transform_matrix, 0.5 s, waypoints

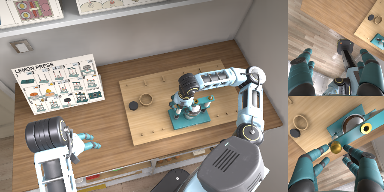R 365 -220 1089, 0 -1 -100, -88 -48 0, 34, tips 19 -25 131, 19 25 131, -19 25 131, -19 -25 131. L 412 261 1386, 0 0 -100, 0 -100 0, 112, tips 19 66 131, 19 -66 131, -19 -66 131, -19 66 131. Base. Camera 173 210 2047, 33 -32 -89, -69 -72 0
right matrix: 0.482 -0.876 0.005 0.365 -0.876 -0.482 -0.005 -0.220 0.007 -0.002 -1.000 1.089; gripper: 0.034; thumb: 0.019 -0.025 0.131; index: 0.019 0.025 0.131; middle: -0.019 0.025 0.131; ring: -0.019 -0.025 0.131
left matrix: 1.000 0.001 -0.001 0.412 0.001 -1.000 -0.001 0.261 -0.001 0.001 -1.000 1.386; gripper: 0.112; thumb: 0.019 0.066 0.131; index: 0.019 -0.066 0.131; middle: -0.019 -0.066 0.131; ring: -0.019 0.066 0.131
base: 0.000 0.000 0.000

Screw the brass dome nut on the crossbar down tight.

right matrix: 0.958 0.286 0.002 0.356 0.286 -0.958 -0.005 -0.242 0.000 0.005 -1.000 1.089; index: 0.019 0.026 0.131; middle: -0.019 0.024 0.131
left matrix: 1.000 0.001 -0.001 0.412 0.001 -1.000 0.000 0.261 -0.001 0.000 -1.000 1.386
